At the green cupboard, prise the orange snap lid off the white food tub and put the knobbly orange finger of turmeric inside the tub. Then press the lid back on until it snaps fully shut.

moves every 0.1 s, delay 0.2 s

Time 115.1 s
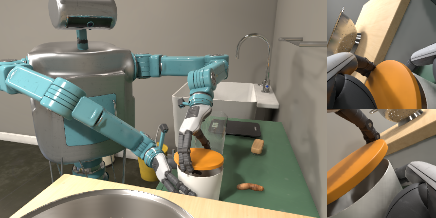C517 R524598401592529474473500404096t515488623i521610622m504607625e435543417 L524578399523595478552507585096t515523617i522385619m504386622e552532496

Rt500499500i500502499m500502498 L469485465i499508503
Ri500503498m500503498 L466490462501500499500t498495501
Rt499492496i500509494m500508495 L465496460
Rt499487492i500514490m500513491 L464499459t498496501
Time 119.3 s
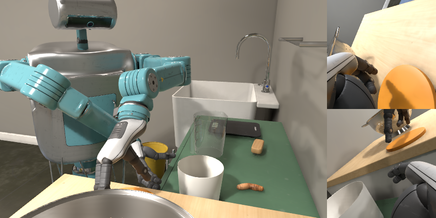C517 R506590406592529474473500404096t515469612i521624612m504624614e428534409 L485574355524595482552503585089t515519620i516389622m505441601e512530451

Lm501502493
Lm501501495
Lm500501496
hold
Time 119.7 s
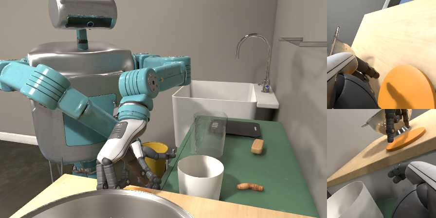C517 R506590406592529474473500404096t515469612i521624612m504624614e428534409 L485574355524595482552503585073t516513623i515394624m506456577e512530451

hold
L502499501
L507498505500499499500
L514496511500498499500
L522495518501497499500t500493502i500511502e524491514
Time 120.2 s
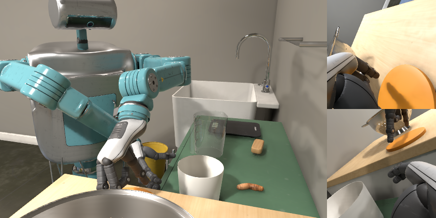C517 R506590406592529474473500404096t515469612i521624612m504624614e428534409 L485574356524595482552503585072t515513623i515394624m506457574e512530451

L531494524501495500500t500487502i500517502e531491519
L537495528502494500500t500487501i500516501e534491525
L541496531502494499500t500490500i500512500
L542497532502494499500i500511500
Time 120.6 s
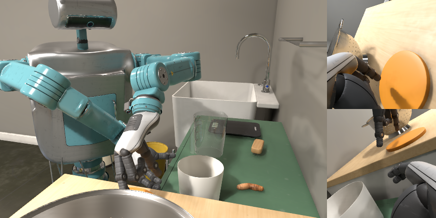C517 R506590406592529474473500404096t515469612i521624612m504624614e428533409 L494572363527595483548502588061t515507624i515405626m506457574e522527457

L542499533502494499500i500505500
L542500533502494499500t500498498i500504500e528497534
L542500533502494499500t500492499e525496534
L542500533502494499500t499500500e522499533
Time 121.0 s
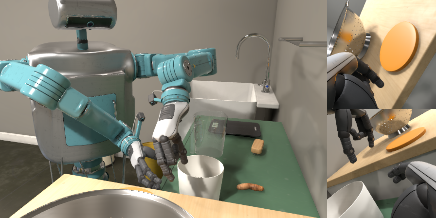C517 R506590406592529474473500404096t515469612i521624612m504624614e428534409 L512571376529595488540500592043t515496625i515419626m506457574e537525470

L542501532502494499500t500496500i500506499m500500499e520500535
L542501532502494499500t500498500i500501500m500499500
L541503532502494498500t500496500i500499500m500500501
L541508531502494498500t500495500m500500501
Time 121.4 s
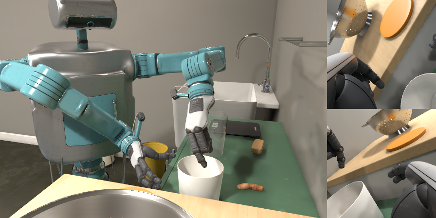C517 R506590406592529474473500404096t515469612i521624612m504624614e428533409 L530571390531595492532497595039t515493625i515422625m506457574e547524485

L540514530502494499500t500498500i500501500
L536518528501494499500t500495500i500506500m500500498e509507529
L531519524501495499500t500499500i499500500m500500499e506505524
L524516518501496499500t500499500i500497500
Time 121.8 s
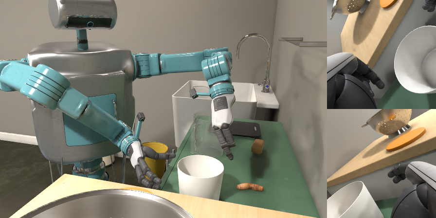C517 R506590406592529474473500404096t515469612i521624612m504624614e428534409 L548574404534594497523495597034t515488624i515421625m506457575e553527499

L516511512i500496500m500500501
L509507507501498500500
L504503503
hold
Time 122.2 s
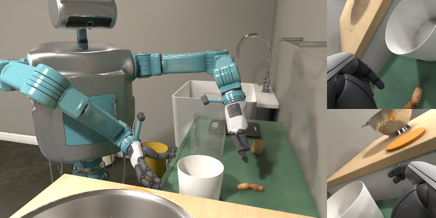C517 R506590406592529474473500404096t515469612i521624612m504624614e428533409 L558581412535594500518494598032t515486624i515421625m506457574e555529507

hold
hold
L501505498499500501500t500495500i500505500
L503510497498500502500i500504500m500500499
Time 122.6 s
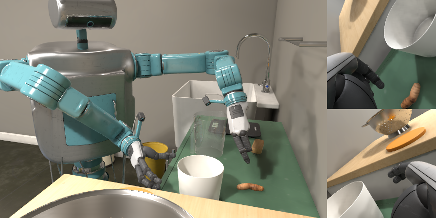C517 R506590406592529474473500404096t515469612i521624612m504624614e428533409 L559581413535594501516493598032t515486624i515421625m506457574e555529507

L505518495497499503500t500498500i500502500m501500500
L507524493495498504500t500498500i500502500m501500500
L507528493495498505500t500495499i500506499m500500499
L507527494496498505500t500499500i500502500m499500500
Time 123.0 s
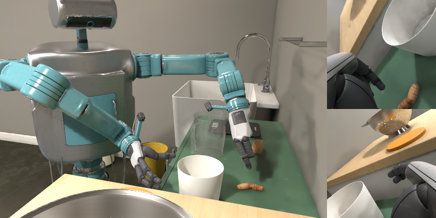C517 R506590406592529474473500404096t515469612i521624612m504624614e428533409 L561587411532595498516497599027t515482624i515424625m507457574e555531507

L504524496497499503500i500499500
L502521498498500502500t500501500m500500501
L501518499
L501515499499500500500t500498500i500502500
